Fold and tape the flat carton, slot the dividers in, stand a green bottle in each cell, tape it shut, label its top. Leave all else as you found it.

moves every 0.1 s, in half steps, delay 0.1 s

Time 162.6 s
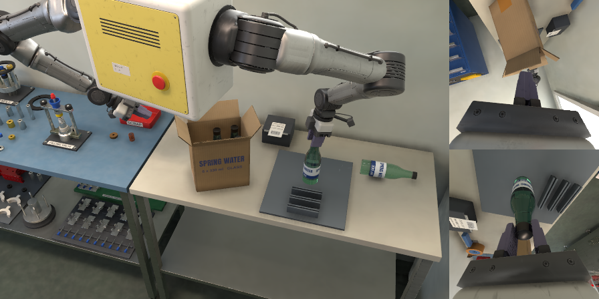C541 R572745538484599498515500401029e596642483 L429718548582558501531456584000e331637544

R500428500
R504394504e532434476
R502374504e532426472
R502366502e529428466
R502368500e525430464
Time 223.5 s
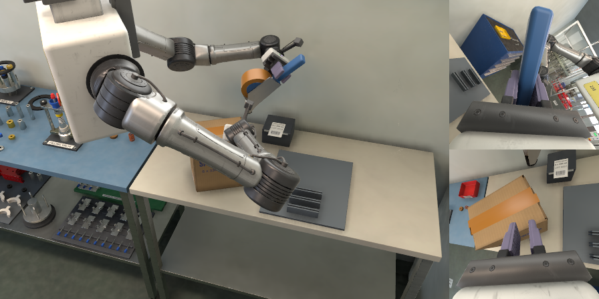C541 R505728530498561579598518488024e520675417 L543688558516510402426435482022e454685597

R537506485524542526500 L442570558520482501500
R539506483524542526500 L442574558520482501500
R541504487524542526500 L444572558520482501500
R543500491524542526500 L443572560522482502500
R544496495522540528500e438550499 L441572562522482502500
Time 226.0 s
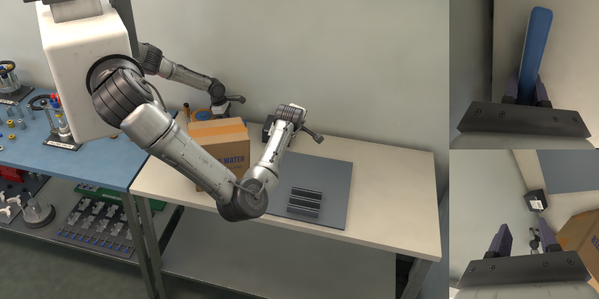C541 R554718533526565572457574448050e505696428 L494790627525597492470500405022e422697607

hold
L500500500
hold
hold
hold
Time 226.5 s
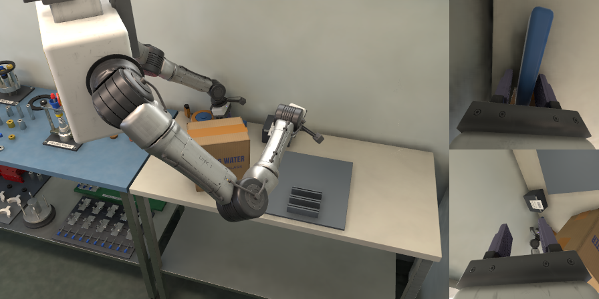C541 R554718533526565572457574449050e505696428 L495791628525597492470500405050e423697606

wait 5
R502500500
hold
hold
hold
L500458498
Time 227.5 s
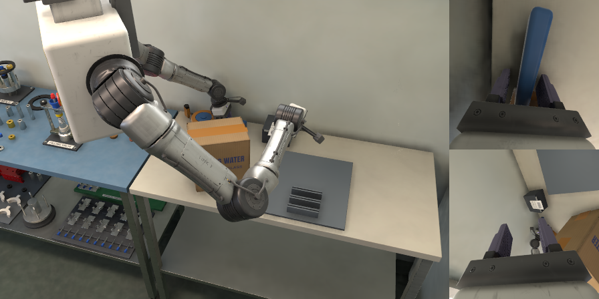C541 R554718533526565572457574449050e506696428 L495791628525597492470500405050e423697606

L498416494500500502500
L490402479498500506500
L483408453493498510500
L475414426489498511500
L470416412487500515500
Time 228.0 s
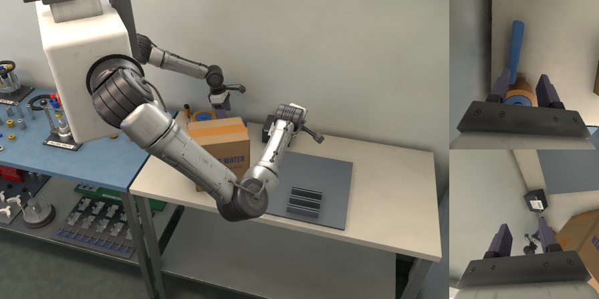C541 R554718533526565572457574448050e506696428 L492770620520597490471496404050e411690617

L469416405487500517500
L469416403487498517500e482476523
L467416403487498517500
L467414405487500517500
L469414405485500517500
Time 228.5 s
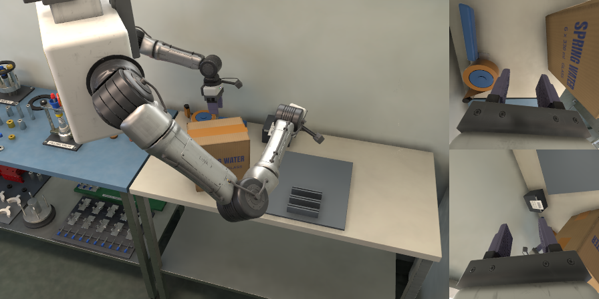C541 R554718533526565572457574449050e506696428 L483745592505597478475479406050e403684624

L469414405485498517500
L469416405487498517500
L471422410487500515500
L482450445491500509500
L495480482
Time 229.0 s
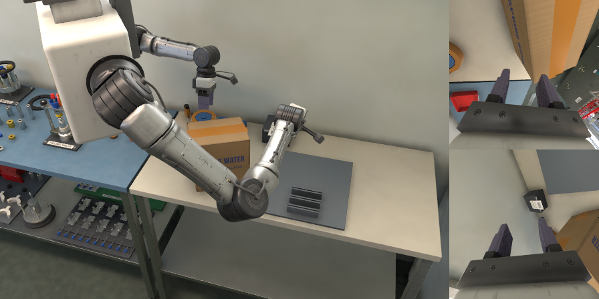C541 R554718533526565572457574448050e506696428 L476725570493594467479467408050e407683623

L500496496
L500500498
hold
hold
B502499504
B506495516
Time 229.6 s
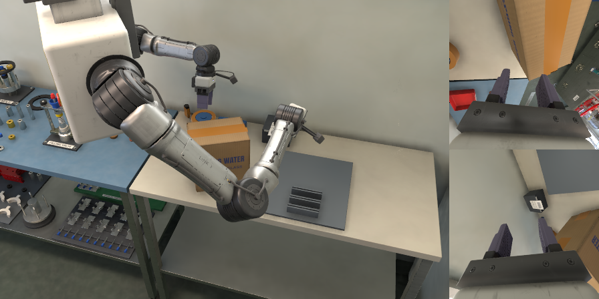C541 R554718533526565572457574449050e506696428 L476724569492594467479466408050e407684623

B511490532
R502500500 B516486547
B519483558
B520480565
B520479567
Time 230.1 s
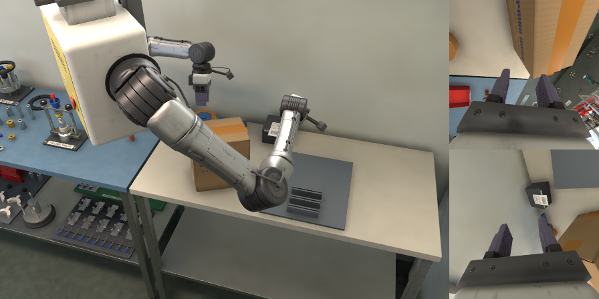C541 R555718550516565575465574443050e521696439 L473724575497594466492466406050e397684619

B518479563
B514481554
B510485541
B506490526
hold
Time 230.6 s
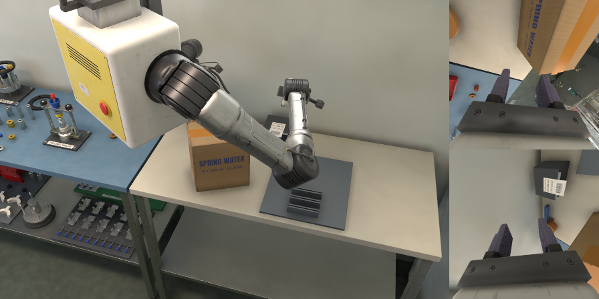C541 R552718574500565576478574437050e543696458 L466724580505594466512466407050e382684607

hold
hold
hold
hold
R496546504
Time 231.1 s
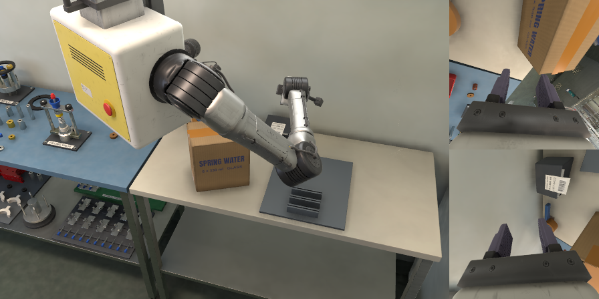C541 R551718575499565576479574436050e544696459 L465724580505594466514466407050e381684606

R491592507
R487610509
R489608509
R491604509500498500500e474516520
R489600507e478510526
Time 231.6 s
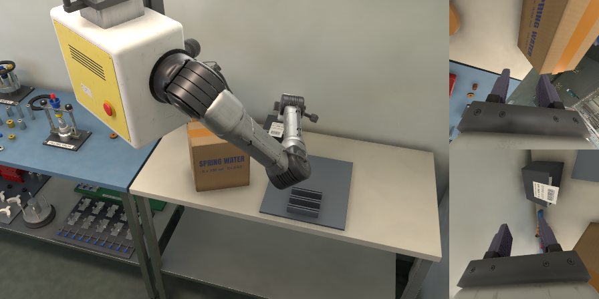C541 R549740577498565576479574436050e537702462 L465724580505594466514466407050e381684606

R489596507e476510530
R487594509e473508538
R487590509e475504546
R489580509
R496550506
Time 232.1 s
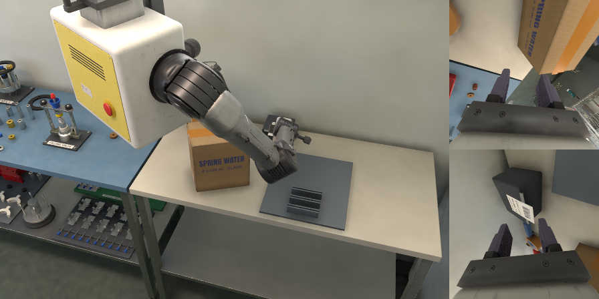C541 R546767580497565576479574436050e530704472 L465724580505594466514466407050e381684606

hold
R502502498
hold
hold
hold
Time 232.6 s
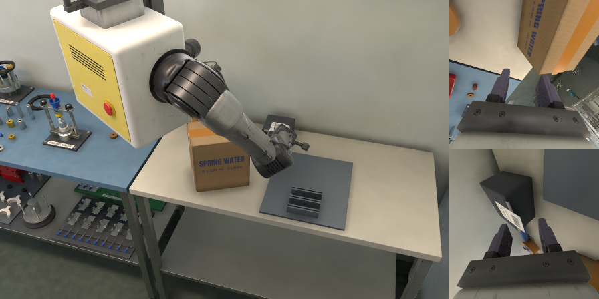C541 R545773580498565576479574436050e528704476 L465724580505594466514466407050e381684606

hold
R498498500
hold
hold
hold
R497500520
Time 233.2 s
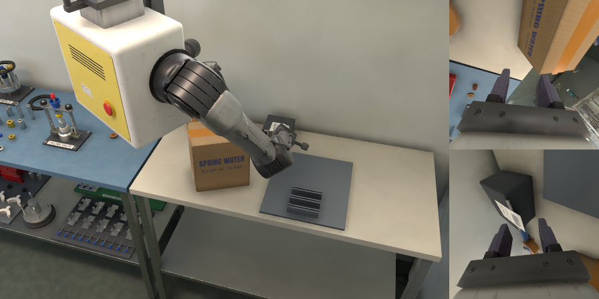C541 R545773580497565576479574436050e528704476 L465724580505594466514466407050e381684606

R495500540
R496498550
R499500538
R501500520
R500500506
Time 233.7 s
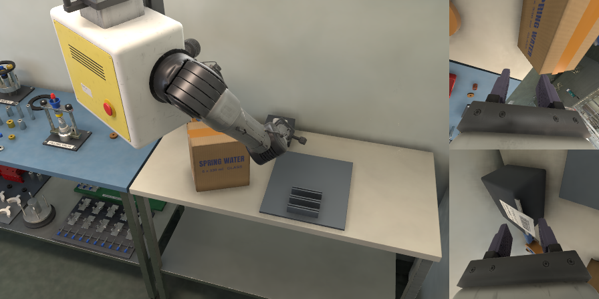C541 R544773590497565576479574436050e524701487 L465724580505594466514466407050e381683606

hold
R500502500500500500460
R500500500500500500460
R500500500500500500460
hold
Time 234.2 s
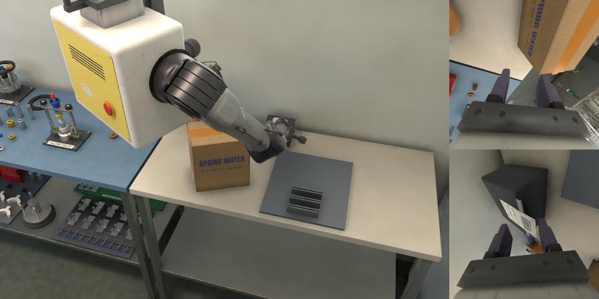C541 R544773590497565576479574436048e524701488 L465724580505594466514466407050e381684606

R500500500500500500460
R500498502500500500465
R501494508
hold
hold
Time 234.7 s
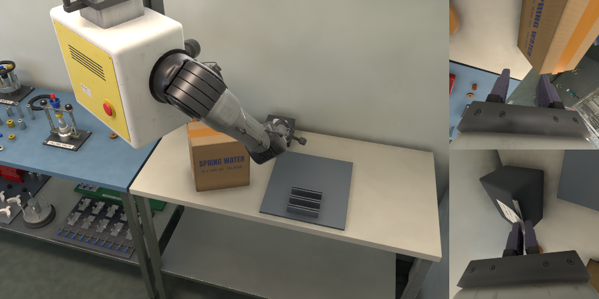C541 R544773590497565576479574436003e524701488 L465724580505594466514466407050e381683606

hold
hold
hold
R495500480
R495490464
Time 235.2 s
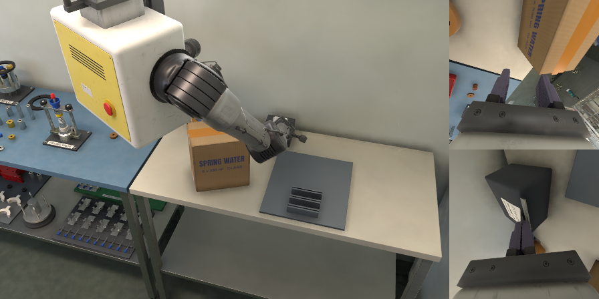C541 R544771591498564577480575437000e525701486 L465724581505594466514466407050e381684606

R496482452
R499466464
R500438478e529504440
R502418478
R506406478
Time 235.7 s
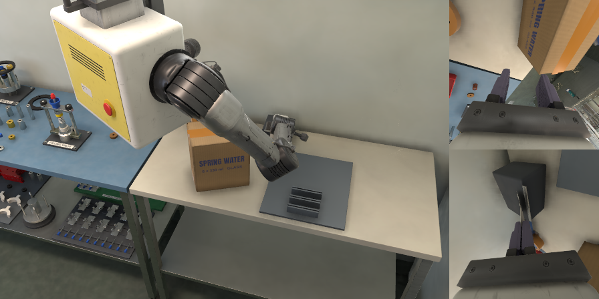C541 R544761581498565576480574436000e531703472 L465724580505594466514466407050e381684606

R503402482
R503400486
R503402484e530482470
R497410482e528482472
R488418479502498500500e522486476
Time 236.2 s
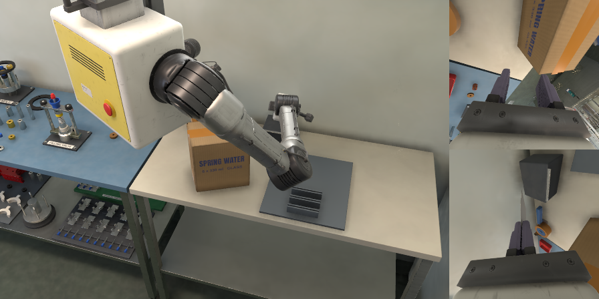C541 R545734576498565576480574436000e539701461 L465724580505594466514466407050e381684606

R468434474502492502500
R452450468500488500500
R434468465500484500500
R419480460500480500500
R409490457500478500500
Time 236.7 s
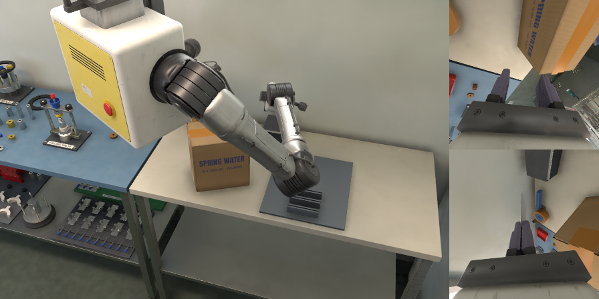C541 R530719566489565575487574434000e542700451 L465724580505594466514466407050e381684606

R407494455500478502500e496504470
R405494455500478502500
R407492455500478500500
R407494455500478500500
R407494455500478500500
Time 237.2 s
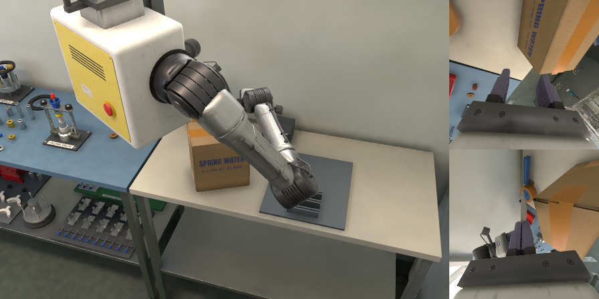C541 R507717555475565572499574433000e540701445 L465724580505594466514466407050e381684606

R407494455500478500500
R413492457500478500500e489508491
R446496474e496502496
R484498493500496502500
hold
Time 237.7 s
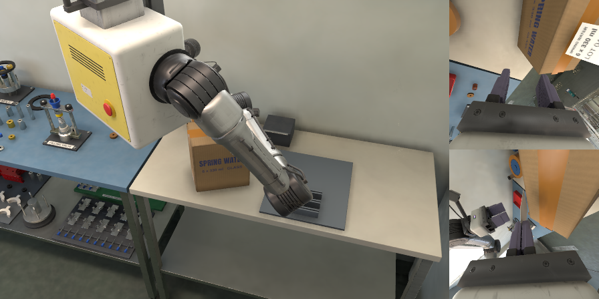C541 R487716545464565567510574434000e536704441 L465724580505594466514466407050e381684606

R502500500
R500502500 L504500494500500500460
R500516504 L526500468500500500460
R500530506 L553502438500500500460
R502536506 L564508423
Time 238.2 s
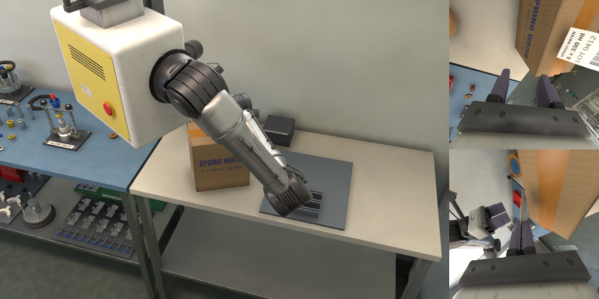C541 R487719546463564567510574434000e535704441 L471725573505594466514466407050e388688604

R500534504 L566516425
R500530496508500501500 L564522427500500500460
R501526486516502501500 L557528430
R503526480518502501500 L536534453
R503526482518500503500 L511538481
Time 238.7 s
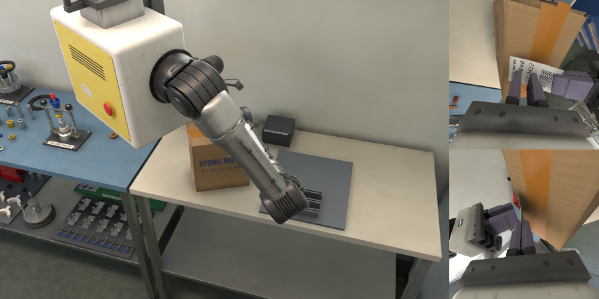C541 R488726544463559572509579440000e533706436 L486730556505594466514466407010e405697596

R501526488518500503500 L498532496
R501526490516500501500 L498522500
R500516494510500501500 L500510500
hold
hold
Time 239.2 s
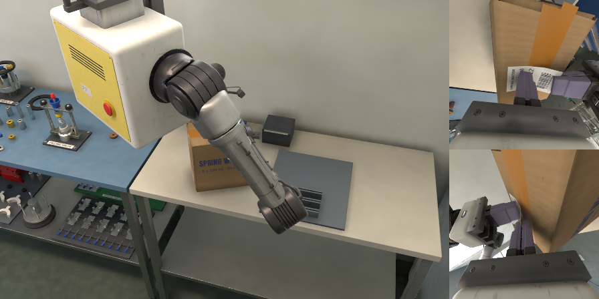C541 R488732542462548579507587450000e531705428 L486736554505594466514466407000e406699593

hold
R500498500500500500512
hold
hold
hold
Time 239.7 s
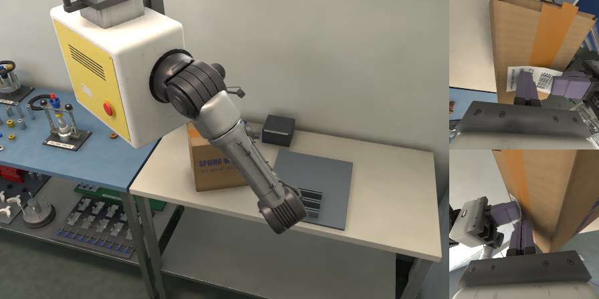C541 R488732542462549579507587450001e531705428 L486736554505594466514466407000e406699593

hold
hold
R503500490
R504500474
R507498456
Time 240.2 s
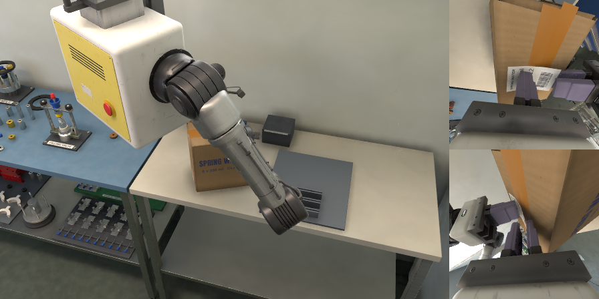C541 R488732540462549579507586450013e531705427 L486736554505594466514466407000e406699593

R508492446
R514482441500500500538 L502500502506498496500
R523474440 L508490501519496487500
R529470440 L512486495529494482500
R531466440 L515488483533494482500
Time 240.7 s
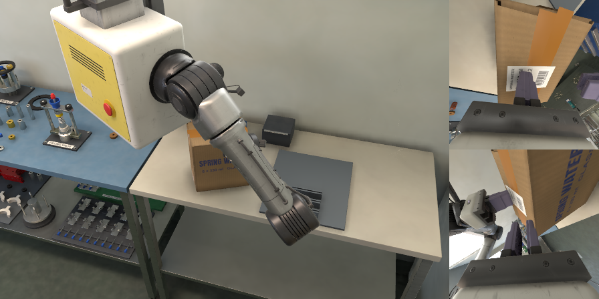C541 R493727523462549579507586450018e537694410 L488734554513597478514477404000e406699593

R533466438 L514494475535496483500
R533468438 L514500475535498485500
R523476456 L509508483527498490500
R509488481 L504516494
R500498498 L500516502
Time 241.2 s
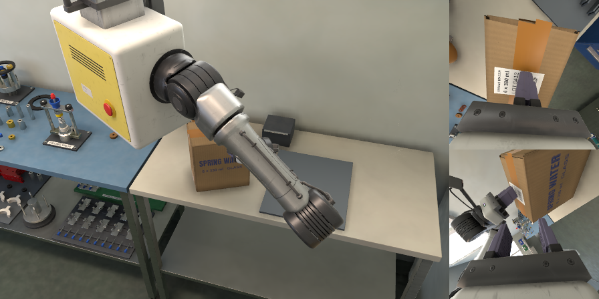C541 R500719510462549579508586450051e543679399 L491735549524597504515500401000e410702589

hold
L498506502500500500540
L498506502500500500540
L498506502500500500540
L498506502500500500540
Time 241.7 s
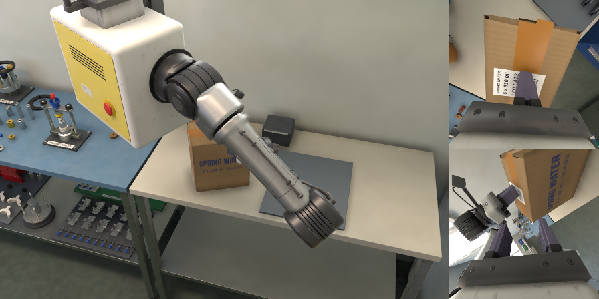C541 R500719510462549579507587450051e543679399 L491735549524597503515500401007e410702589

L498506504500500500540
L498506506502502500540
L498506506502502502539
L498506506500500502500
hold
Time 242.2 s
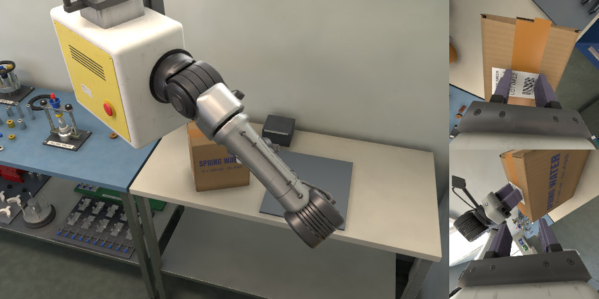C541 R500719510462549579508586450051e543679399 L491735548524597503515500401047e410702589

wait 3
L500506504500500500500
hold
L500506504
hold
hold
L502482506501500490500
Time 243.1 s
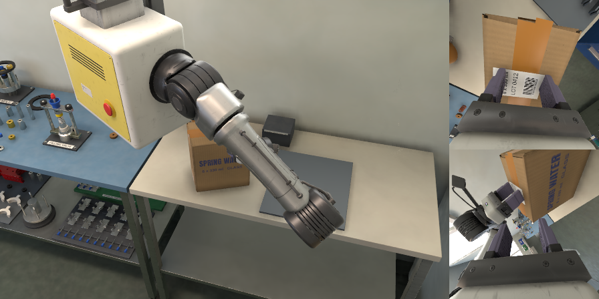C541 R500719511462549579507587450051e543679399 L491735549524597504515500401063e410702589

L507460515501500482500
L515460537497500484500
L523472562491500487500
L528482578487500489500
L530486580487500489500
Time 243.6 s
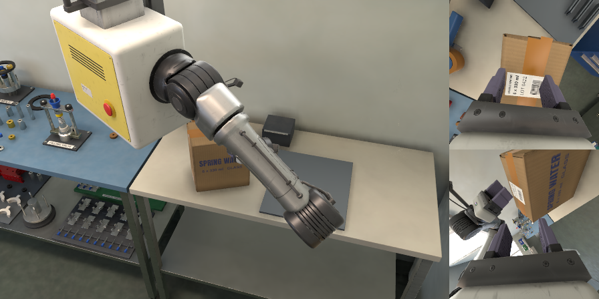C541 R500719511462548579508587450051e543679399 L495727559536593500515495401064e405697596

L530486580487498489500
L530486582487498489500
L530488584489500489500
L528488576489500491500
L519492548e501482516
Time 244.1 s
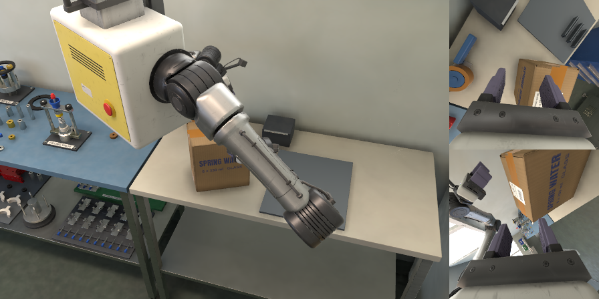C541 R500719511462548579507587450051e543679399 L502724580544589491514483403064e402692601

L507496517498498498500e499490508
L500500500
hold
hold
hold
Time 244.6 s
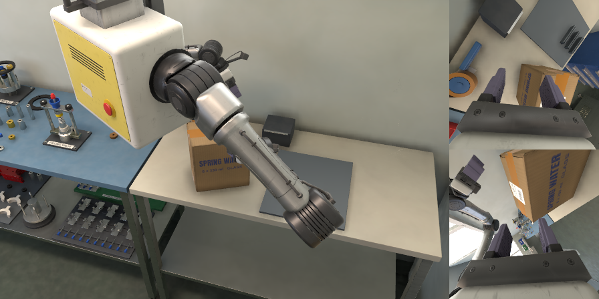C541 R500719511462548579507587450051e543679399 L504723586546588488515479403064e402689603

hold
hold
hold
hold
hold
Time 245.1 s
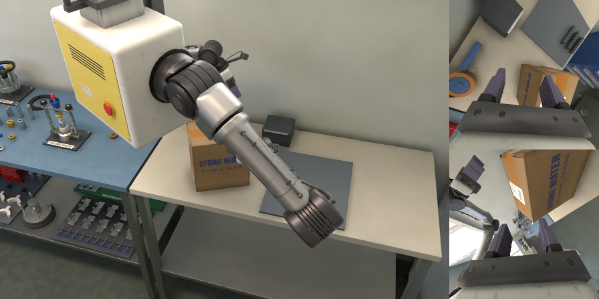C541 R500719511462548579507587450051e543679399 L504723586546588488515479403064e402689603

hold
hold
hold
hold
hold
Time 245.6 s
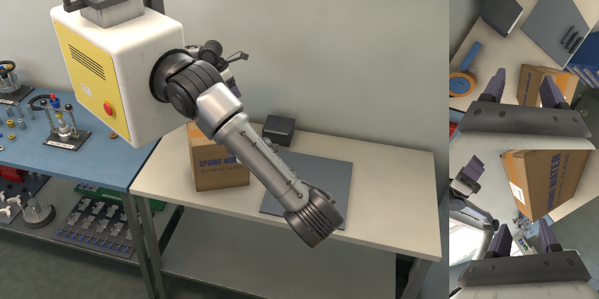C541 R500719511462548579507587450051e543679399 L504723586546588488515479403064e402689603

done
